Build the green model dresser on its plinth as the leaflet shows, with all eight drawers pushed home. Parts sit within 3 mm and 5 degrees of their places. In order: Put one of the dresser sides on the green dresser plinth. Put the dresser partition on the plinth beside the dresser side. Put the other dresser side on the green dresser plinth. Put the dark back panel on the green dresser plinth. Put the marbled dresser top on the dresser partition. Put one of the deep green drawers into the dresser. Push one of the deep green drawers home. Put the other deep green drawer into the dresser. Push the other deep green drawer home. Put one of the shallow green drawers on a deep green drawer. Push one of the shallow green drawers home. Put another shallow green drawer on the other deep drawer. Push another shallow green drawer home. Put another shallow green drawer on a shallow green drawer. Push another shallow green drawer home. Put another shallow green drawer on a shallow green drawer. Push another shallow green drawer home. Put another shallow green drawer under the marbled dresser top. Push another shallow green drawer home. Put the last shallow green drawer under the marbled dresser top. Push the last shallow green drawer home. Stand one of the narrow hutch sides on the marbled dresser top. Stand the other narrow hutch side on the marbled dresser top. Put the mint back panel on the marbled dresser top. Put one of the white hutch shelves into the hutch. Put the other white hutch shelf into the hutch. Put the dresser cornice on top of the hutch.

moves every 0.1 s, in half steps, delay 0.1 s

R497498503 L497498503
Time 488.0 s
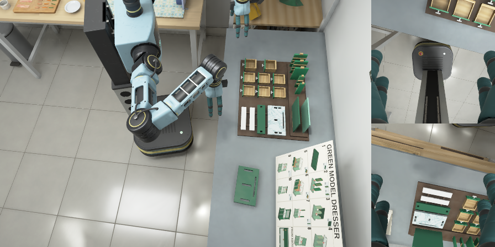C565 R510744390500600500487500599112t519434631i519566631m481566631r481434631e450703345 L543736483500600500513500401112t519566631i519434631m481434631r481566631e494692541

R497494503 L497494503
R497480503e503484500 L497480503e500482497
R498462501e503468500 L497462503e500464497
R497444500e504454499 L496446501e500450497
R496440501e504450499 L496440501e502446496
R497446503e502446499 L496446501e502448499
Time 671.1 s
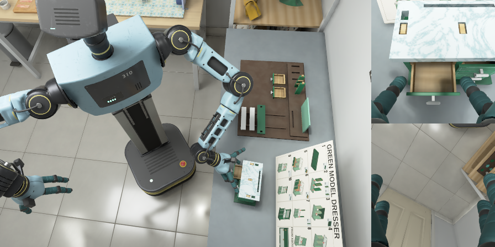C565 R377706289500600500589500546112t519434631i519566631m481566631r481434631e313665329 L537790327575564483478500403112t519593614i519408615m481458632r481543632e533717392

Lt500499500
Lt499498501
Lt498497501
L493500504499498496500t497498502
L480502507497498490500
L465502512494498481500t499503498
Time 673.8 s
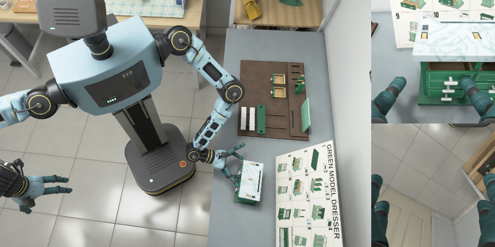C565 R377706289500600500589500546112t519434631i519566631m481566631r481434631e313665329 L539790332592534480479500402112t518592615i519408615m481457631r481543630e526723389

L500498503r500501501
L487494503501500507500
L473488505503500513500r500500502
L465476499504500523500r500499502
L465464496505498527500r500499500
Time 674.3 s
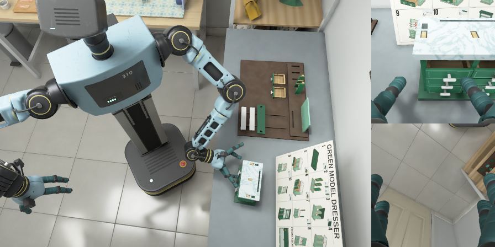C565 R377706289500600500589500546112t519434631i519566631m481566631r481434631e313665329 L536789333590539480478500402112t518592615i519408615m481457631r481544632e527723390

L471460491505500527500
L479466494504500520500
L489480496503500513500
hold
hold
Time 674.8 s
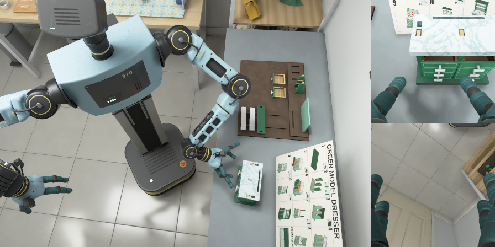C565 R377706289500600500589500546112t519434631i519566631m481566631r481434631e313665329 L531783331583553482479500402112t518592615i519408615m481457631r481543631e531719391

hold
L508486519
L521472540
L537458571
L550454592498498501500
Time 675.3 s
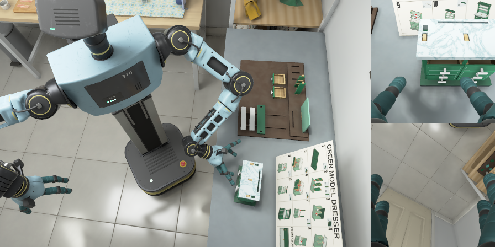C565 R377706289500600500589500546112t519434631i519566631m481566631r481434631e313665329 L533780334583553482479500402112t518592615i519408615m481457631r481543631e533717393

L560462609500496503500
L564476617
L566488623503496503500
L566494623503496503500
L566498623
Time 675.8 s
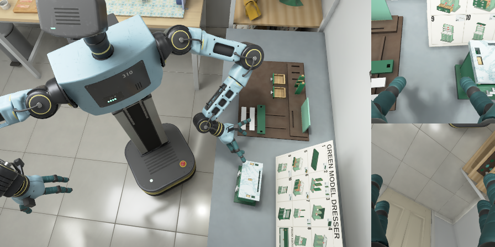C565 R377706289500600500589500546112t519434631i519566631m481566631r481434631e313665329 L545774357582555483480500402112t518592615i519408615m481457631r481543631e542705414

L565498621500496503500
L565500621500496503500
L565498621501496504500
L566500623501496504500
L565498621501496504500
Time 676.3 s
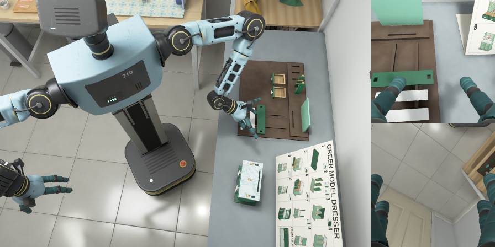C565 R377706289500600500589500546112t519434631i519566631m481566631r481434631e313665329 L560774383580558485482500402112t518592615i519408615m481457631r481543631e543690435

L565498621501496504500
L563498622
L565504621501498504500
L563508620501498504500e473454536
L563516620501496504500
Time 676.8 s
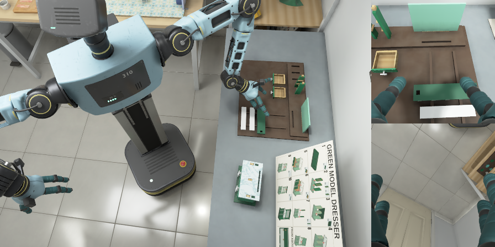C565 R377706289500600500589500546112t519434631i519566631m481566631r481434631e313665329 L574774408579560487484499401112t518592615i519408615m481457631r481543631e538674448

L562524618501496504500
L561534619501496504500
L561540617
L558544614503496503500
L558546611503496503500
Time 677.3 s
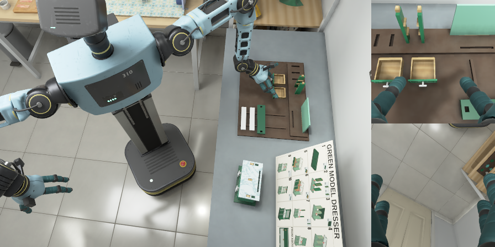C565 R377706289500600500589500546112t519434631i519566631m481566631r481434631e313665329 L587781433578562489486499401112t518592615i519408615m481457631r481543631e536671451

L558548611501496504500
L556548605501496504500
L541548578
L525546547
L508534519
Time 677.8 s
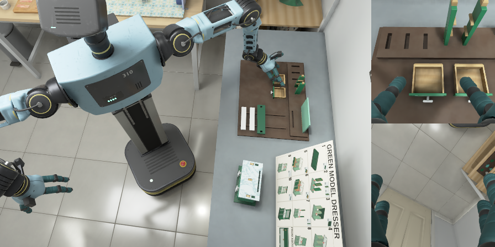C565 R377706289500600500589500546112t519434631i519566631m481566631r481434631e313665329 L599791454576564490488499401112t518592615i519408615m481457631r481543631e539681445

hold
hold
hold
hold
hold
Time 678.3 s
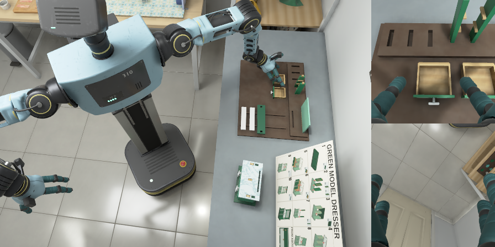C565 R377706289500600500589500546112t519434631i519566631m481566631r481434631e313665329 L599794455576564491488500401112t518592615i519408615m481457631r481543631e540687443

hold
hold
hold
L496500498
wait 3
L500514503
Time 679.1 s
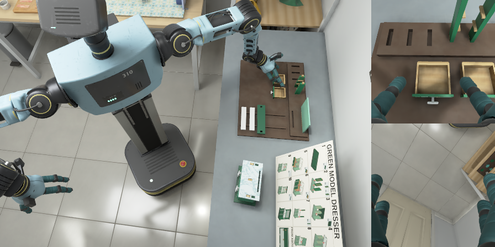C565 R377706289500600500589500546112t519434631i519566631m481566631r481434631e313665329 L599795455576564491489500401112t518592615i519408615m481457631r481543631e540687443

L501530507
L501542507
L500544506
L500542503e492548488
L498536501
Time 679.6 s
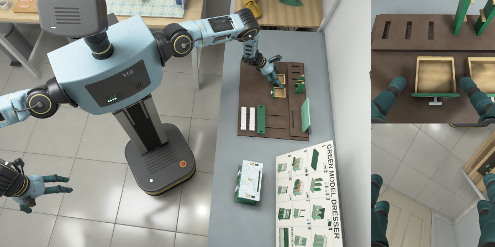C565 R377706289500600500589500546112t519434631i519566631m481566631r481434631e313665329 L600801456576564491488500401112t518592615i519408615m481457631r481543631e540694440

L497524503
hold
hold
hold
Lm500507500r500493500
Lm500516500r500483500
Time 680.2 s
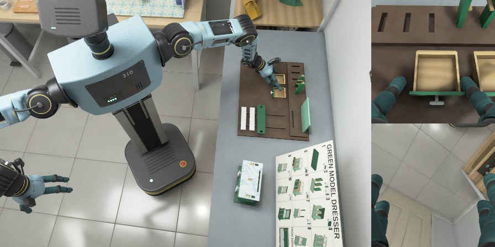C565 R377706289500600500589500546112t519434631i519566631m481566631r481434631e313665329 L599806456576564491488500401112t518592615i519408615m481457631r481543631e539700438

hold
Lm500514500r500485500
Lm500515499r500483498
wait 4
L499480498
L497456497
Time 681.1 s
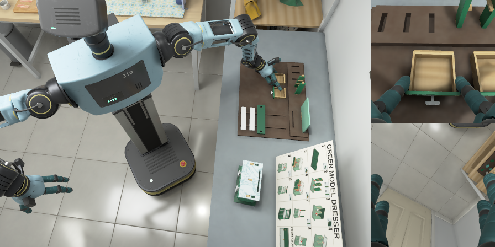C565 R377706289500600500589500546112t519434631i519566631m481566631r481434631e313665329 L599805456576564491489500401112t518592615i519408615m481465632r481535632e539700439

L491424487
L483400475
L477384461
L473378450
L465384435498504501500
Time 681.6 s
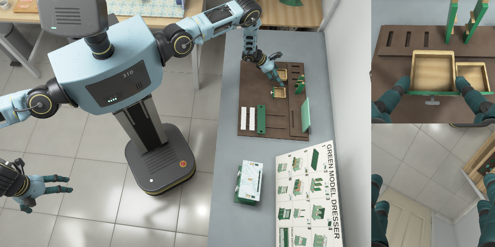C565 R377706289500600500589500546112t519434631i519566631m481566631r481434631e313666329 L597788452576564492489501401112t518592615i519408615m481465632r481535632e539681445

L456396422
L449420404
L441446392499504498500
L436470383499504498500e493484504
L432488381499506498500
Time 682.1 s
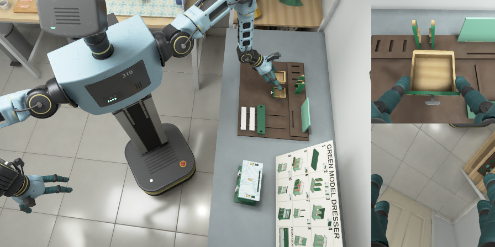C565 R377706289500600500589500546112t519434631i519566631m481566631r481434631e313666329 L587770434576565491488501401112t518592615i519408615m481465632r481535632e533661451

L433496379
L431500380
L431500380
L431500380500504500500
L432500381
